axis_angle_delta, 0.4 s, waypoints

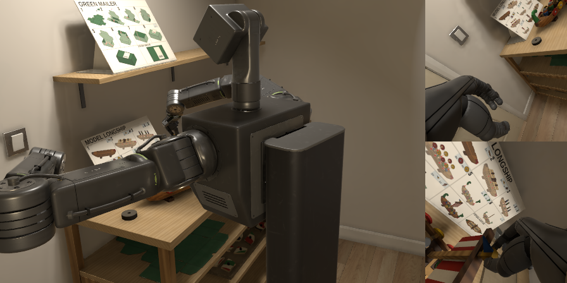R 701 -332 1094, -1 -43 -90, 100 -4 1, 5, tips 14 27 105, 14 51 106, 5 38 54, -9 36 48, -18 35 44. L 402 328 1095, 0 0 -100, -96 27 0, 27, tips 12 -19 104, 20 -59 105, 6 -59 105, -8 -34 55, -18 -33 50. Base. Camera -532 711 1574, 67 -68 -30, -72 -69 -4

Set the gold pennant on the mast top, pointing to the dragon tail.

right position: 0.0 0.3 -0.3; gripper: 0.0; thumb: 0.1 0.8 -0.2; index: 0.1 -0.9 -0.3; middle: 0.0 0.0 0.0; ring: 0.0 -0.1 0.1; little: 0.0 0.0 0.0
left position: 0.0 0.0 0.0; gripper: 2.7; thumb: 0.0 0.0 0.0; index: 0.0 0.0 0.0; middle: 0.0 0.0 0.0; ring: 0.0 0.0 0.0; little: 0.0 0.0 0.0
base: 0.0 0.0 0.0
